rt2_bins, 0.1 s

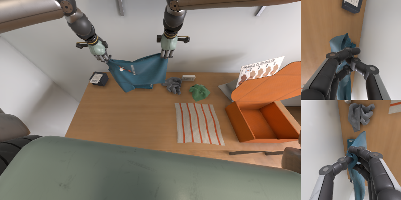R 674 -7 1218, 41 5 -91, -90 -12 -42, 1, tips 0 -5 143, 23 4 144, 0 13 147, -23 5 145. L 634 347 1188, 42 6 -91, 90 12 42, 0, tips 0 -4 141, 23 11 139, 0 -16 150, -23 11 139. Base. Head 7 57. Camera 126 11 1564, 53 7 -84, 13 -99 0

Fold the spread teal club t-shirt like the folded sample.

0 120 127 124 128 129 128 255 128 128 128 128 128 128 128 128 128 128 128 128 120 127 124 128 129 128 255 128 128 128 128 128 128 128 128 128 128 128 128 128 128 128 128 128
